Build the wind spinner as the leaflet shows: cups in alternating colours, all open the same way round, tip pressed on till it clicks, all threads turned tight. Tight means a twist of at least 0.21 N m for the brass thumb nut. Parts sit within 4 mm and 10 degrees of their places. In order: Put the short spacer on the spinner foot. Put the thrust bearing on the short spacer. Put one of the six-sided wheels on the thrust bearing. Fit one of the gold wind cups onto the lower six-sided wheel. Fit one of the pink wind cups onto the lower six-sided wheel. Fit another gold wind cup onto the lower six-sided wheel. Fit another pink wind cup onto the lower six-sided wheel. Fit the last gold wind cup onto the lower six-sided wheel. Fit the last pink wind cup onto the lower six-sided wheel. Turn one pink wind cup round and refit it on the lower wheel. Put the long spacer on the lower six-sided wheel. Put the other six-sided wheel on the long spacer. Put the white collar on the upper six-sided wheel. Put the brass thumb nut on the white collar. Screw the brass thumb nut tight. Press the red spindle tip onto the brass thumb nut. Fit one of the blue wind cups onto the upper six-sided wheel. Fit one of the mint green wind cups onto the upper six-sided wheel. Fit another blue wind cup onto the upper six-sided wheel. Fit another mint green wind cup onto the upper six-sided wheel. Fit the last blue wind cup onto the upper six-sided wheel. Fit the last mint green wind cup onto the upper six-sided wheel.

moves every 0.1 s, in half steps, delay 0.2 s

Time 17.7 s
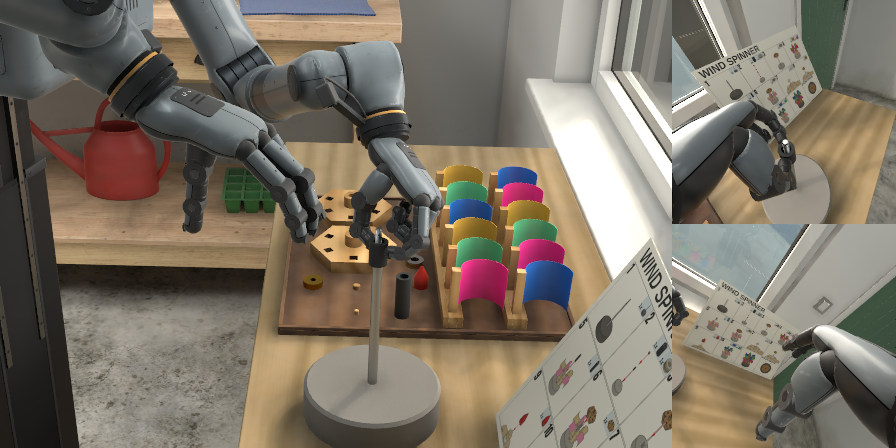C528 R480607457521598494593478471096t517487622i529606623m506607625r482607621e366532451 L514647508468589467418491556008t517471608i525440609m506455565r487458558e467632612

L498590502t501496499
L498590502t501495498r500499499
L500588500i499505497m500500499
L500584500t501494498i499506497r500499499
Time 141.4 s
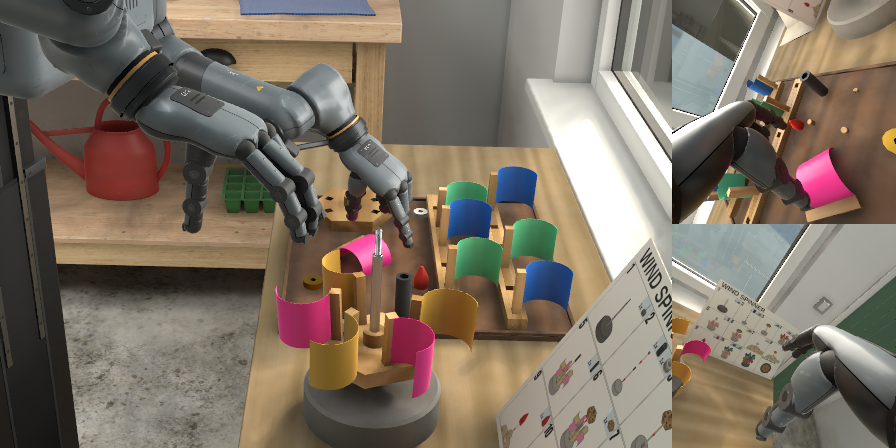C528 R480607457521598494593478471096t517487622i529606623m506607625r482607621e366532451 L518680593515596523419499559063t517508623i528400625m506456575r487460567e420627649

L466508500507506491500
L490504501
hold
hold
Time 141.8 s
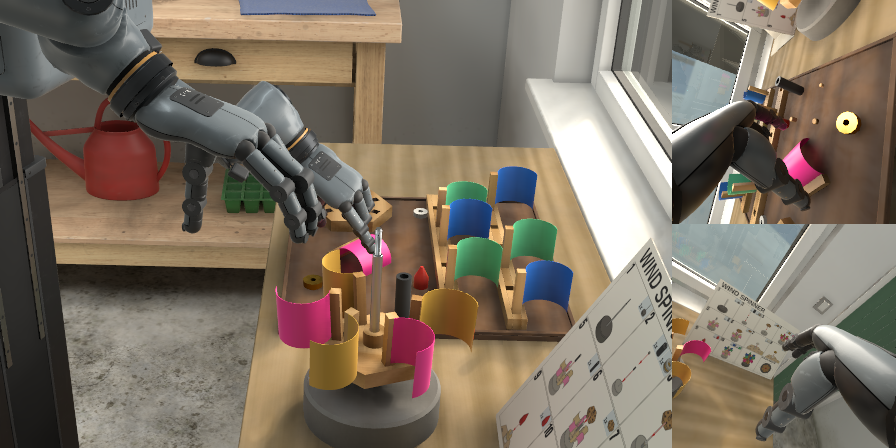C528 R480607457521598494593478471096t517487622i529606623m506607625r482607621e366532451 L506682592529591531423503564063t517508623i528400625m506456575r487460567e406623648

L507518509500500498500
L512534519500498496500
L514534518500498496500
L512528513
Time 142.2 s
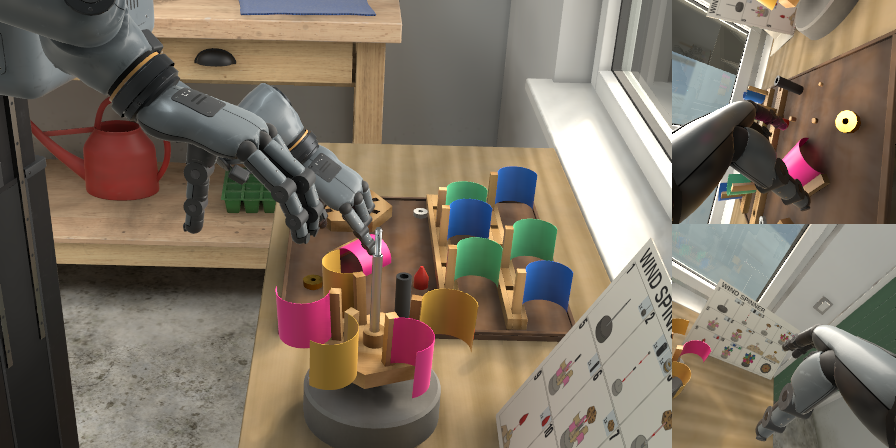C528 R480607457521598494593478471096t517487622i529606623m506607625r482607621e366532451 L507684593529591531424503564063t517508623i528400625m506456575r487460567e406623648

L509524509
L509522509t500497500i500503500
L507520509t500491500i499508500
L507518507t500488500i499511500
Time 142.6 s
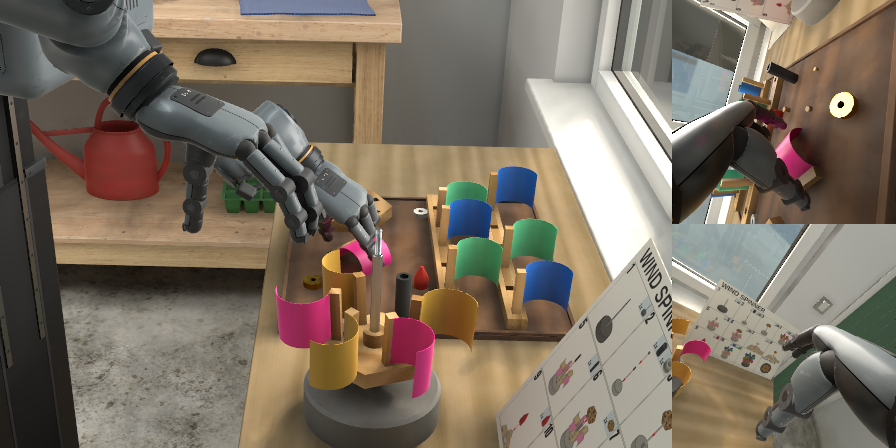C528 R480607457521598494593478471096t517487622i529606623m506607625r482607621e366532451 L510691596531590531423504564063t517508623i528400625m506456575r487460567e407625647

L504512503t500489500i499511500
Lt500489500i499511500
Lt501496500i500503500
Lt501492501i499508501m500500497r500500497
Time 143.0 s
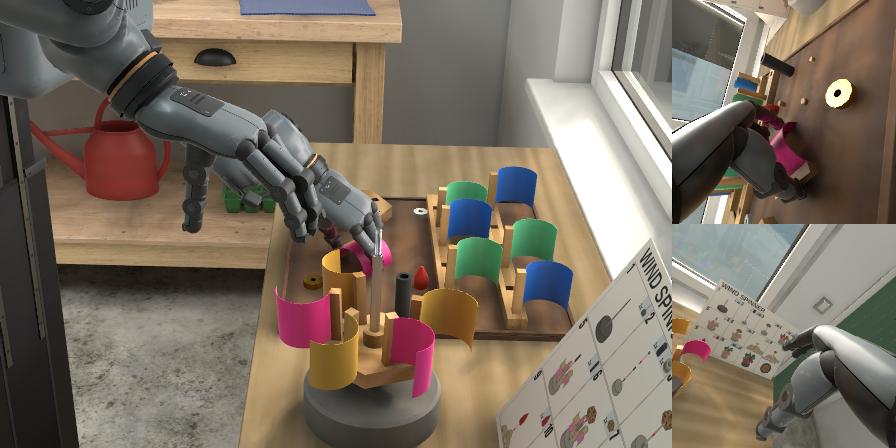C528 R480607457521598494593478471096t517487622i529606623m506607625r482607621e366532451 L511694598531590531423505564049t516498624i528409625m506456575r487460567e408625646

Lt502487501i499513501
Lm500500497r500500497
Lt501486500i499514500m500500497r500500497
Lm500500497r500500497
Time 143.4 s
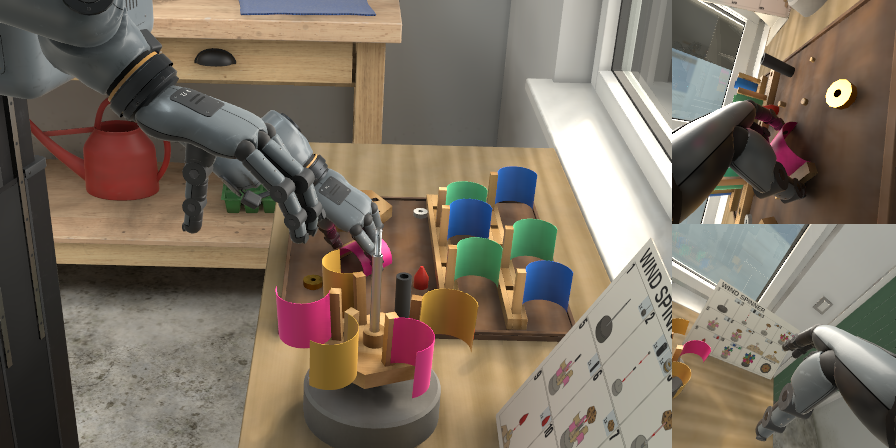C528 R480607457521598494593478471096t517487622i529606623m506607625r482607621e366532451 L511694598531590530423505564048t516497624i527410625m506456572r487460564e408625646

Lm500500497r500500497
hold
Lt503486501i499513500m500500497r500499497
L498498500
L500490500m500500497r500499498
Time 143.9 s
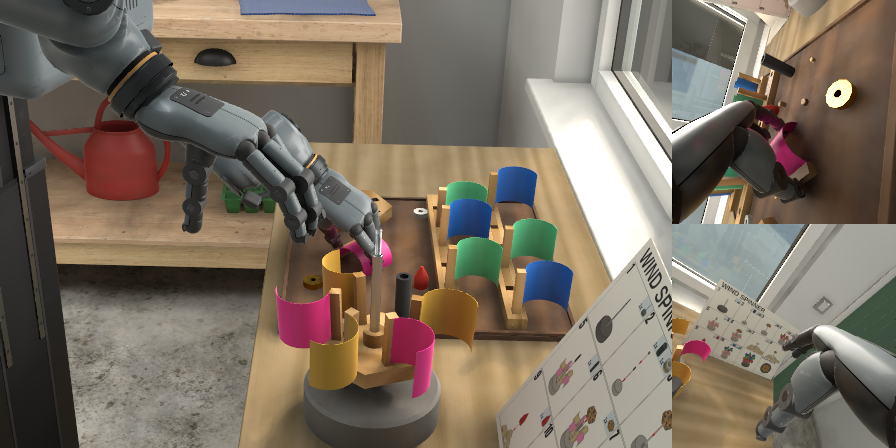C528 R480607457521598494593478471096t517487622i529606623m506607625r482607621e366532451 L511694598531590530423505564047t516497624i527410625m506456568r487460560e408625646

L500478500
L500466500m500499498r500499499
L500462500
L500462500
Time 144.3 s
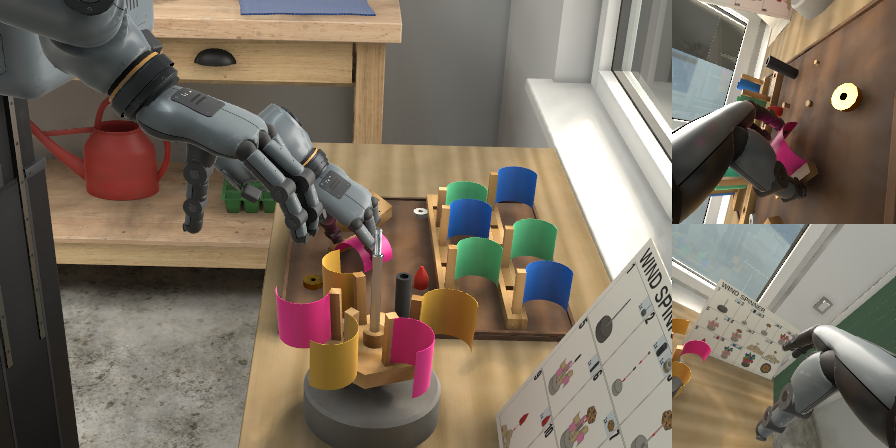C528 R480607457521598494593478471096t517487622i529606623m506607625r482607621e366532451 L511691598531590531423504564047t517497624i527410625m506456565r487459557e408625647

L500476500
hold
hold
L516474502491496507500
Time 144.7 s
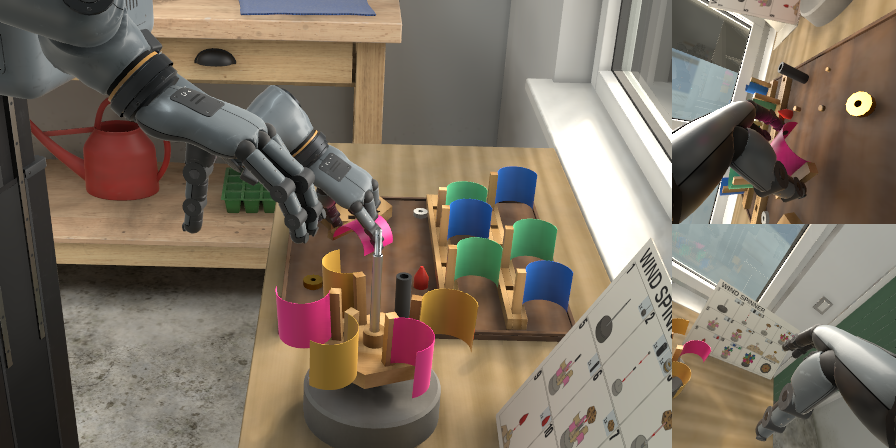C528 R480607457521598494593478471096t517487622i529606623m506607625r482607621e366532451 L511684598531590531423504564048t517497624i527410625m506455564r487458557e408623650

L531450506480490515500
L543450507474488519500
L555458507472488522500
L561464509472488522500
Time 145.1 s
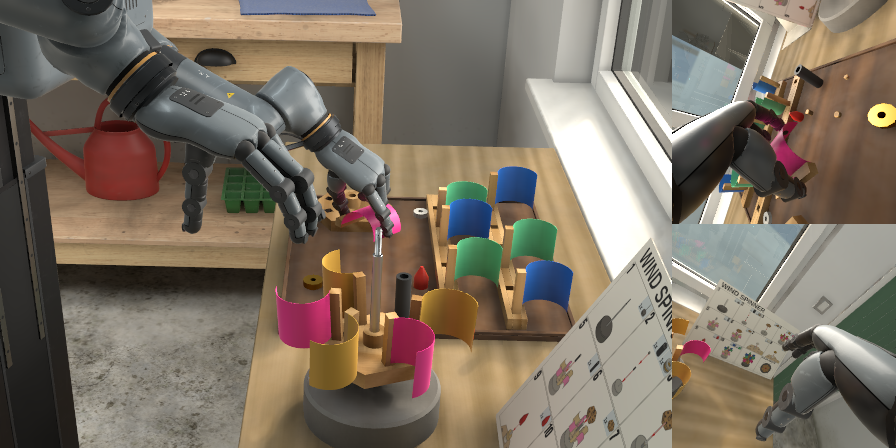C528 R480607457521598494593478471096t517487622i529606623m506607625r482607621e366532451 L515678598523595523420505560048t517497624i527410625m506455564r487458557e412623653

L561468509472488520500
L561470509472488520500
L560472511470486520500
L557474517470486520500
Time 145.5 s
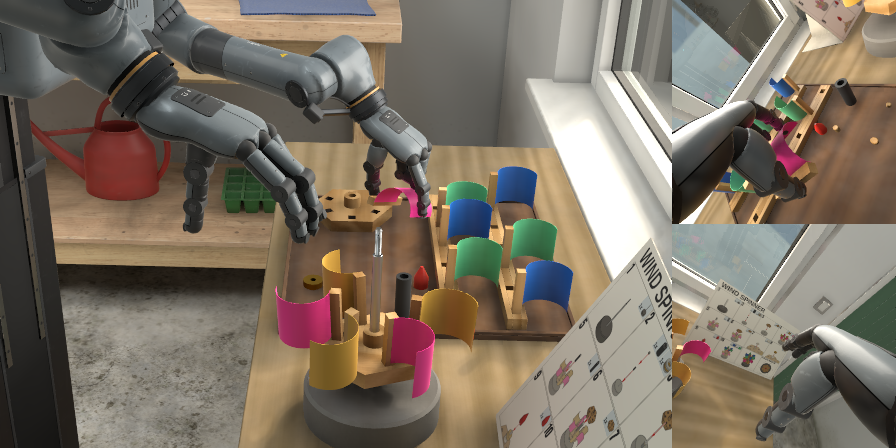C528 R480607457521598494593478471096t517487622i529606623m506607625r482607621e366532451 L528671599506600503414504551048t517497624i527410625m506455564r487458557e427623658

L551474522470488518500
L542474527470488516500
L534476532470488516500
L527476537470488516500
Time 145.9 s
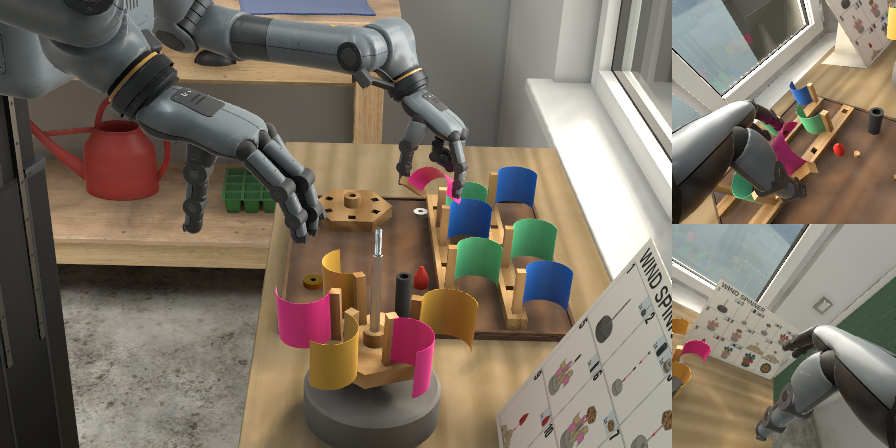C528 R480607457521598494593478471096t517487622i529606623m506607625r482607621e366532451 L538665602494598483410502543048t517497624i527410625m506455564r487458557e438622659

L519474542468488516500
L512476549467486514500
L505478554469486514500
L497480561469488514500
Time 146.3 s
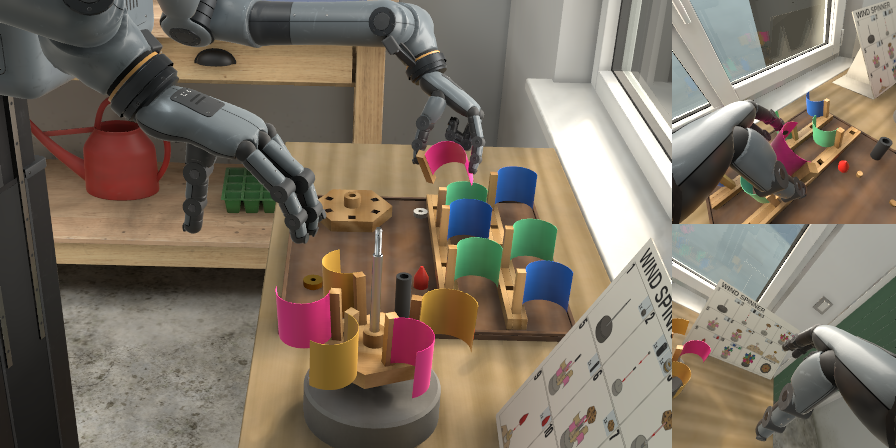C528 R480607457521598494593478471096t517487622i529606623m506607625r482607621e366532451 L545659610484588456406500533048t517497624i527410625m506455564r487458557e442620661

L494482563467488512500
L490490564467488512500
L487504562467488512500
L489526558467488512500
